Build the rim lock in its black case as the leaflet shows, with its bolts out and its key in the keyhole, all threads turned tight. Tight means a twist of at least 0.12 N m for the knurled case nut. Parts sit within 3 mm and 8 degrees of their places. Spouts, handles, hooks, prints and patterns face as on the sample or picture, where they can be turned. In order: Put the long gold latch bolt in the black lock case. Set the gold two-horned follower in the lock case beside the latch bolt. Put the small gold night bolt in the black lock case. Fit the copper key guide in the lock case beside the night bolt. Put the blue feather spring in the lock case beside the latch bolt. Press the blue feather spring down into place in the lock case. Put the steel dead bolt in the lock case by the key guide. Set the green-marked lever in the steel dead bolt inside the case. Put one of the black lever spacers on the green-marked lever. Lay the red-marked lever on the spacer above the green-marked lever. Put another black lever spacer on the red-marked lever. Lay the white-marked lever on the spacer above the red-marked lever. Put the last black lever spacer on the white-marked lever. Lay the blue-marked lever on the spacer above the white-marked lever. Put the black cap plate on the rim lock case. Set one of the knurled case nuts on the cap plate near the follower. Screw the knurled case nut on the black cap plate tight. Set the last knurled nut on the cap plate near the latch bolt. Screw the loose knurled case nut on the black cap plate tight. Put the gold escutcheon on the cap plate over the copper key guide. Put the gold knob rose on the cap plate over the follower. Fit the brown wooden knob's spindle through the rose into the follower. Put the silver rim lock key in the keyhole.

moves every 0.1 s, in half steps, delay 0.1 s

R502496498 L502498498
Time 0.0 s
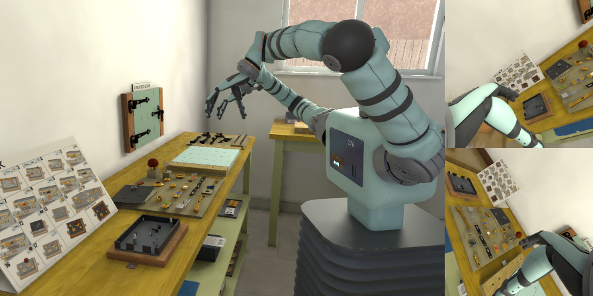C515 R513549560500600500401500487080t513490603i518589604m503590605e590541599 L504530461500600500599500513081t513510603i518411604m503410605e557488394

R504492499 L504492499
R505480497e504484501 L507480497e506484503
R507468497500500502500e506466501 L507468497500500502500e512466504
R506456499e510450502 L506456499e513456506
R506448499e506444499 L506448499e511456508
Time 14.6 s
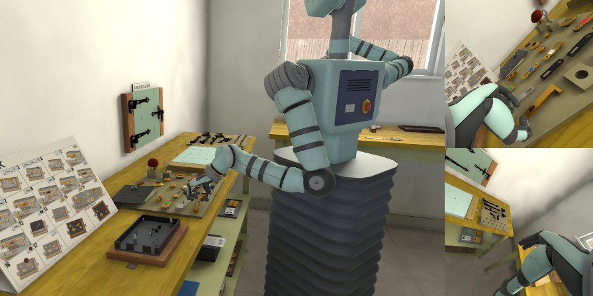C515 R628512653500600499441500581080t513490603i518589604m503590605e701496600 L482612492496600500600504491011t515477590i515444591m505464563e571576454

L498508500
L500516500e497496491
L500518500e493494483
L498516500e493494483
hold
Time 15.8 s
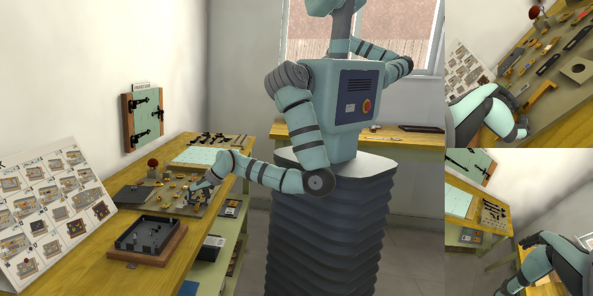C515 R628512652500600499441500581080t513490603i518589604m503590605e701496600 L482616492496600500600504491006t515474591i515447592m505464563e570575451

Lt500499500i501505500
Lt499503500i500505500
Lt500502500i500501500
Lt500498498i500502498m500500498
Lt501493497i501504497m500500497
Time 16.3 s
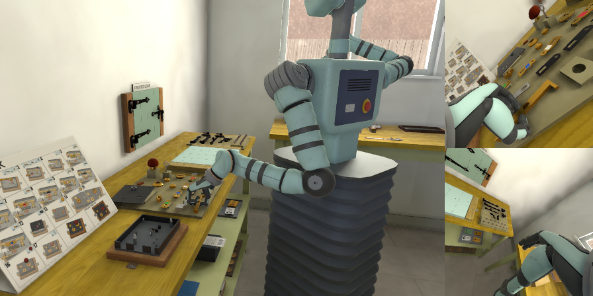C515 R628512652500600499441500581080t513490603i518589604m503590605e701496600 L482616492496600500600504492005t514475590i515452592m505464563e570575451

Lt501492497i501505497
Lt501493498i501506498m500500497
Lt501493498m500500497
Li501507497
Lt501492497m500500497
L498498500
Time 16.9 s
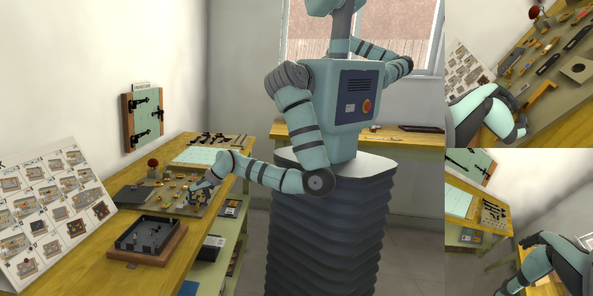C515 R628512652500600499441500581080t513490603i518589604m503590605e701496600 L482617492496600500600504492002t515473590i515453591m505463558e570575451

L498490498e495498491
L497480495m500500498e489496482
L488464486500502500500
L479450470500502502500
L466450450501504504500m500499498
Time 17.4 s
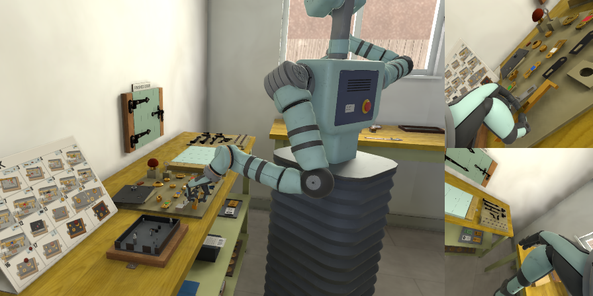C515 R628512652500600499441500581080t513490603i518589604m503590605e701496600 L481612491496600500600504491002t515473590i515452592m505463555e568574448

L453456429501506506500
L445466418501506506500
L444474413501506508500
L442480413501506508500
L442486413501506508500
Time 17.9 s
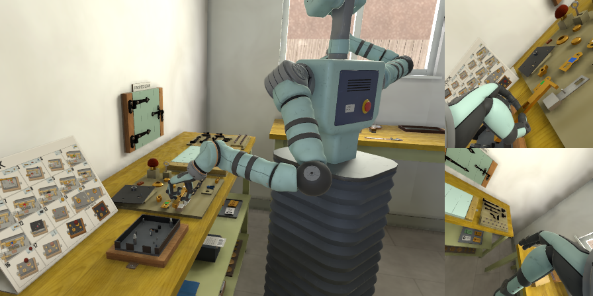C515 R628512652500600499441500581080t513490603i518589604m503590605e701496600 L469602472491600501599509486003t515473590i515452592m505462553e559566432

L444490413500508510500
L444494413500508510500
L444500413501506508500
L444504413501506506500
L448510420501504506500
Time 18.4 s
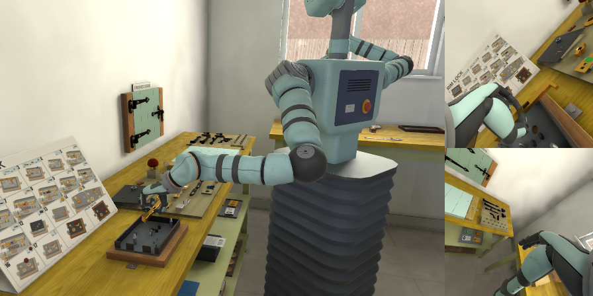C515 R628512652500600499441500581080t513490603i518589604m503590605e701496600 L451601446483598504596517479003t515473590i515452592m505462553e550551418

L457516432501502506500
L471520455499502504500
L486522477
L497512493
hold
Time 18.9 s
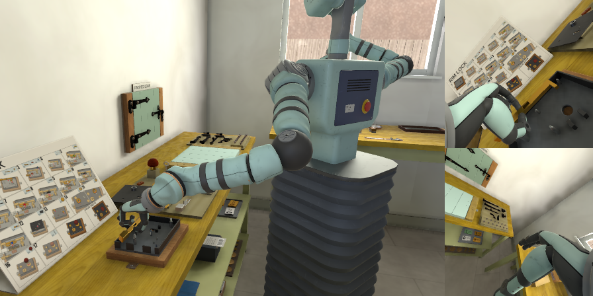C515 R628512652500600500441500581080t513490603i518589604m503590605e701496600 L442606433480598505595521477003t515473590i515452592m505462553e540542413

L502498502
hold
L500498500
L500498500502500500500
L500500500
L500504500502500498500
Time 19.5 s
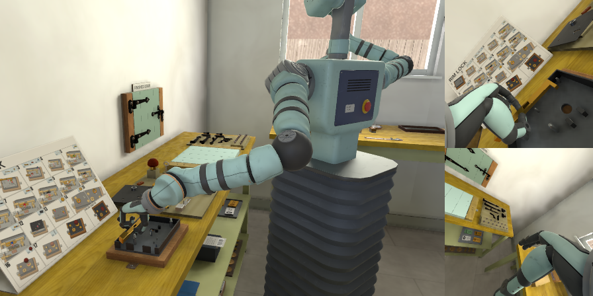C515 R628512652500600500441500581080t513490603i518589604m503590605e701496600 L442606433480598505595521477003t515473590i515452592m505462553e540542413

L500508500
L502508502
L500506502
L500504500
hold
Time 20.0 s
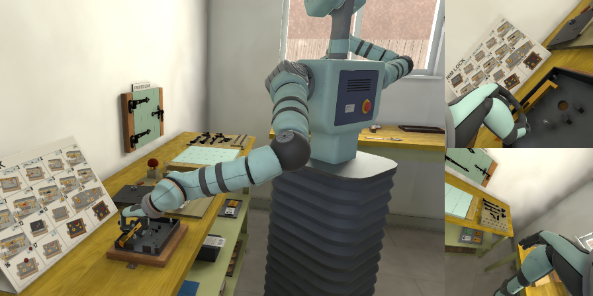C515 R628512652500600500441500581080t513490603i518589604m503590605e701496600 L442609433480598507595521477003t515472590i515452592m505462553e539543414

hold
hold
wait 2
L500496502
L502496502
hold
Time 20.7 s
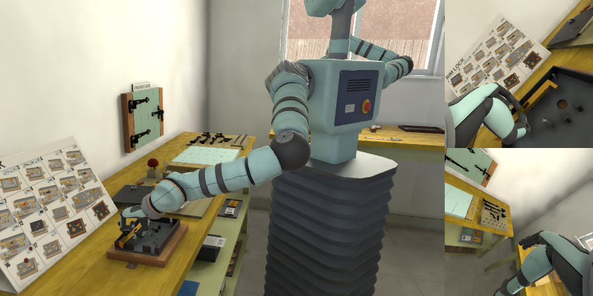C515 R628512652500600500441500581080t513490603i518589604m503590605e701496600 L442609433480598506595521477003t515472590i515452592m505462553e539543414

hold
L500498502t500494498i501506497
Lt500498499i500502499
Lt500501500i500499500
Lt500502500i500498500
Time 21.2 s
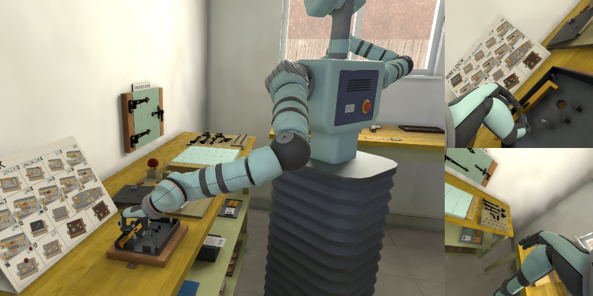C515 R628512652500600500441500581080t513490603i518589604m503590605e701496600 L442609433480598506595521477003t514473590i515452592m505462553e539543414

Lt500502500i500498500
Lt500502500i500498500
Lt500501500
Lt500499500
Lt500499500i499499500
hold
Li499499500
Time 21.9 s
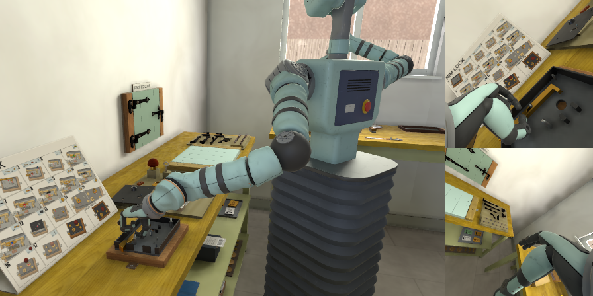C515 R628512652500600500441500581080t513490603i518589604m503590605e701496600 L442609433480598506595521477006t514474591i515449592m505462553e539543414

Li500499500
hold
L500496502t500502500i499497500
L501484506t499507500i498489500m500501504
L501472518t500507500i499490500m500502506
L502470547499502496500i499494500m500501506
L504472574497504493500m500500505
L505476592497502491500t500501500m500499504
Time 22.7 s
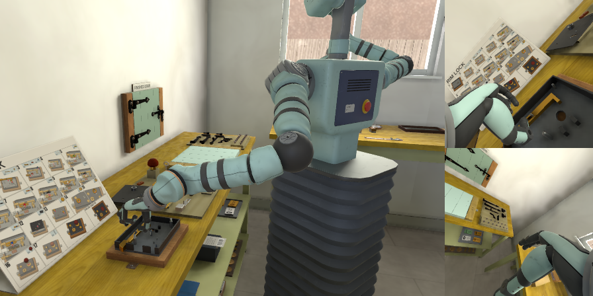C515 R628512652500600500441500581080t513490603i518589604m503590605e701496600 L443606436481598506595520477016t514480590i514440592m505464557e540544414

L505484602498502489500
L504488606496504489500
L504492606496504487500
L504496606498504488500e457536537
L507500605498504488500
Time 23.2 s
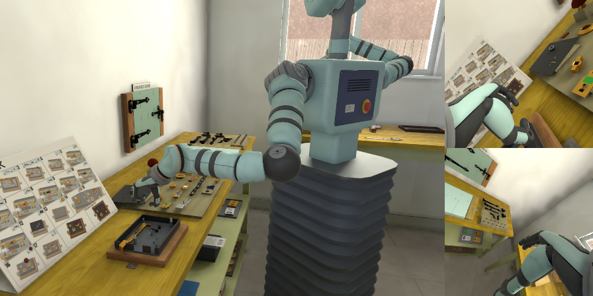C515 R628512652500600499441500581080t513490603i518589604m503590605e701496600 L445601465491600503596509473017t514481590i514440592m505463562e535553421

L507502605496504487500
L505506602496502489500
L506512596497502491500
L506516582499502494500
L503520553499502496500
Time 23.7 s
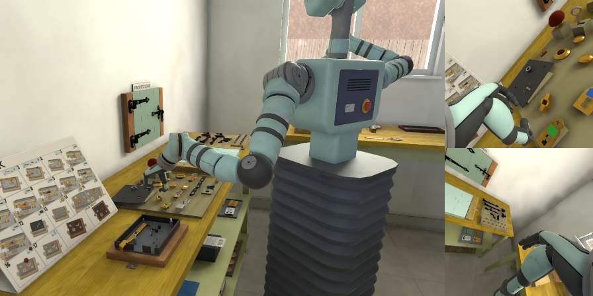C515 R628512652500600499441500581080t513490603i518589604m503590605e701496600 L447603491500600500596499471017t514481590i514440592m505463562e522563434

L502520525
L503512509
hold
hold
hold
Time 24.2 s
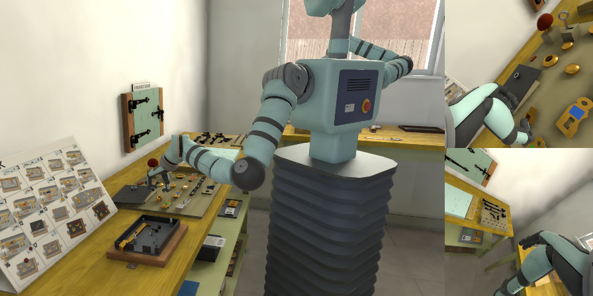C515 R628512652500600499441500581080t513490603i518589604m503590605e701496600 L448608501503600499595497470017t514481590i514440592m505463562e519566440

hold
hold
L498512498
L500528498
L500530500
L500526500
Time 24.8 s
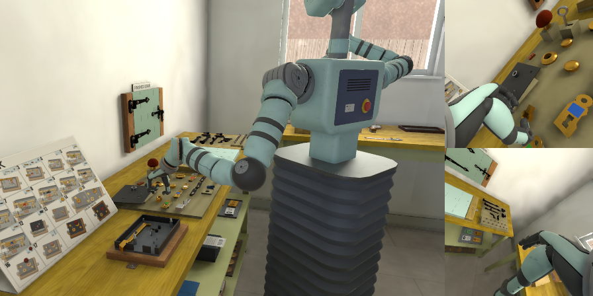C515 R628512652500600499441500581080t513490603i518589604m503590605e701496600 L448611501503600499595497470017t514481590i514440592m505463562e520567441

L500514500
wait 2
L500498498
hold
Lt501495500i501505500
hold
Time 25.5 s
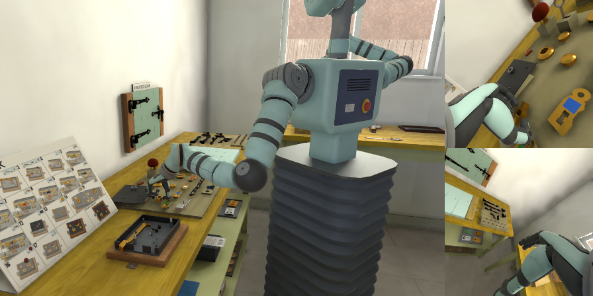C515 R628512652500600499441500581080t513490603i518589604m503590605e701496600 L448615501503600499595497470017t514481590i514440592m505463562e521568441

Li501505500
Li501505500
Li501505500
Lt499499500i500505500
Lt499501499i499501499
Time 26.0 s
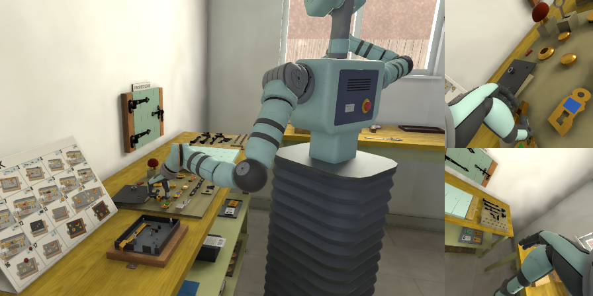C515 R628512652500600499441500581080t513490603i518589604m503590605e701496600 L448615501503600499595497470009t515477591i515447592m505463562e521568441

Lt500498498i500502498m500500499
Lt501495498i501504497m500500497
hold
Lt500494499i501506498m500500497
Lm500500497
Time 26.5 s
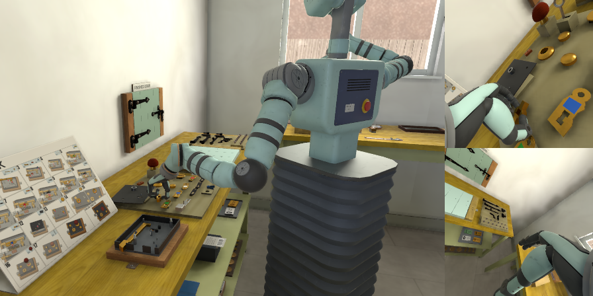C515 R628512652500600499441500581080t513490603i518589604m503590605e701496600 L448615501503600499595497470008t515476590i515448591m506463559e521568441

Li501507498
Lt501494498m500500497
hold
L500494500
L500484498m500500498
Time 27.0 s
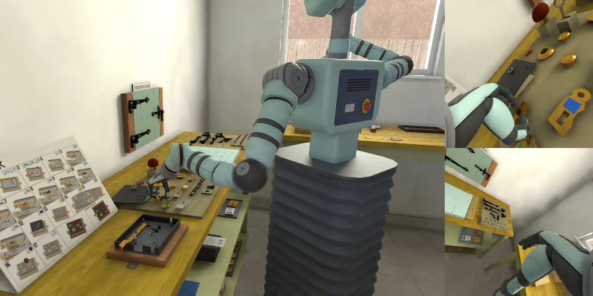C515 R628512652500600499441500581080t513490603i518589604m503590605e701496600 L448614501503600499595497470008t515476590i515448592m506463555e521568441

L500470486500492498500
L501458468500480498500
L505456444500466500500m500499498
L509462422500450500500
L511472411500438500500
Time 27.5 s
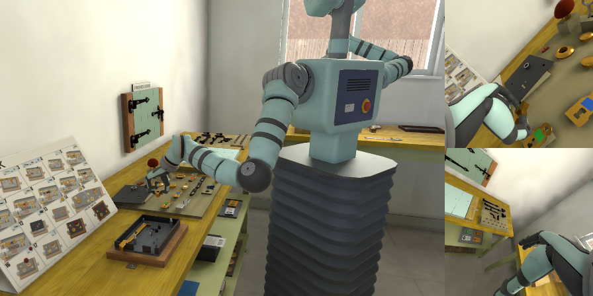C515 R628512652500600499441500581080t513490603i518589604m503590605e701496600 L449606491504600500599496489008t515476590i515448592m506462553e523567439

L509482412500434500500
L508490416498434500500
L508494418498434500500
L508496418498436500500
L509500412498436500500
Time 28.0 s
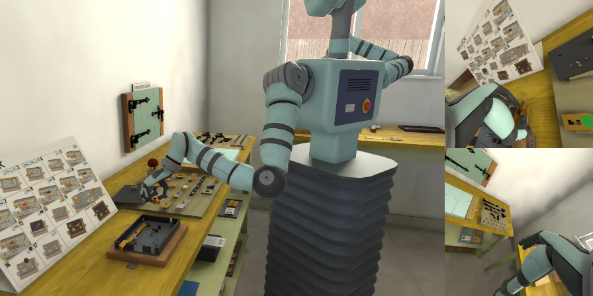C515 R628512652500600499441500581080t513490603i518589604m503590605e701496600 L451602468503600503587496549008t515476590i515448592m506462552e533572442

L509506410498438500500e508516524
L509514410498444500500e504510513
L506520428498460500500
L503524456498478500500
L501518480
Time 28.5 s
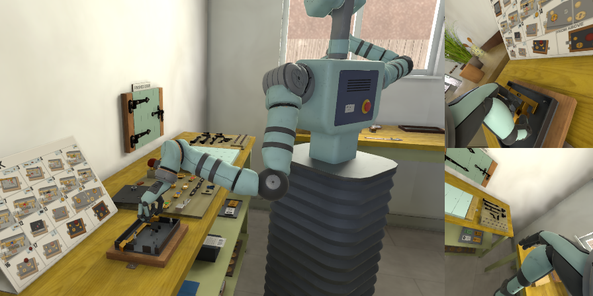C515 R628512652500600499441500581080t513490603i518589604m503590605e701496600 L453606446502600504556496583008t515476590i515448592m506462552e536576446

L501508494498498500500
hold
hold
hold
L500498500500498500500
L500500500500496500500
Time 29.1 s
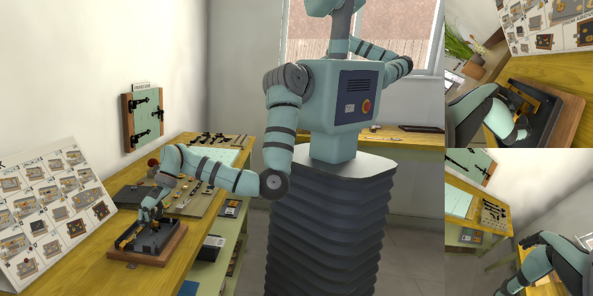C515 R628512652500600499441500581080t513490603i518589604m503590605e701496600 L454608445502600503554496584008t515476590i515448592m506462552e537576446

L500506500
L500510500
L500512500
L500510500
L500506500
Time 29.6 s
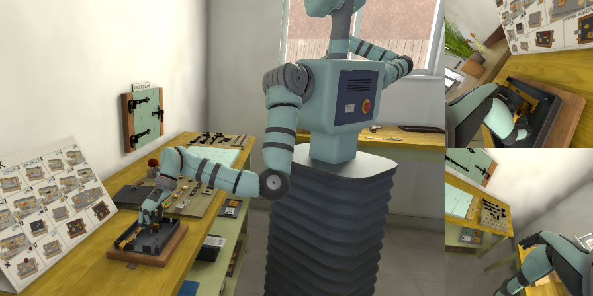C515 R628512652500600499441500581080t513490603i518589604m503590605e701496600 L454610445502600503552496585008t515476590i515448592m506462552e537576446

hold
hold
hold
Lt500496498i501506497
Lt500499499i500502499
